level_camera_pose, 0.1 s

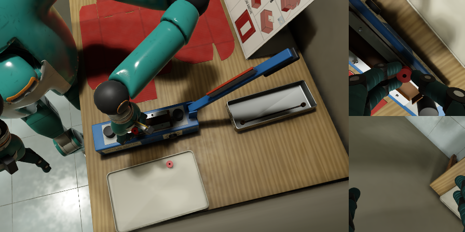R -361 546 50, -23 88 -42, 52 48 71, 126, tips 0 -75 146, 12 74 147, -12 74 147. L -152 731 223, 0 100 -1, -53 0 -85, 10, tips 0 13 145, 12 -15 146, -12 -13 146. Base. Camera 829, -4 94 34, 100 5 0
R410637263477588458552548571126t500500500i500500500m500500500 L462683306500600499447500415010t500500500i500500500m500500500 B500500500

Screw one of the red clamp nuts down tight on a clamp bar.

R410637262 L462683306500600499414500448000t500485492i500512496m500512495
